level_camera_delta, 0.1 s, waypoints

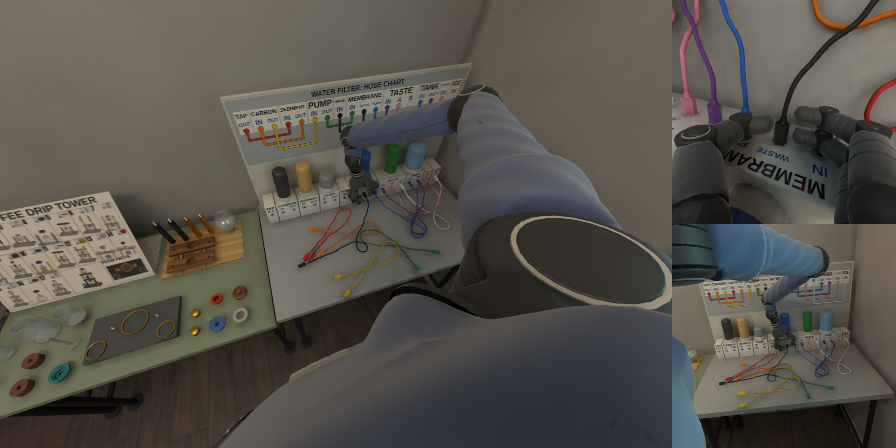R 149 849 832, 29 95 10, -88 30 -36, 23, tips 0 -24 159, 15 21 160, -15 22 160. Base. Head -34 52. Camera 903, 0 79 61, 100 0 0

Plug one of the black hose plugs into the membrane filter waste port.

R500500500500500500505t500498499i500502500m500503501 B500500500 E502500
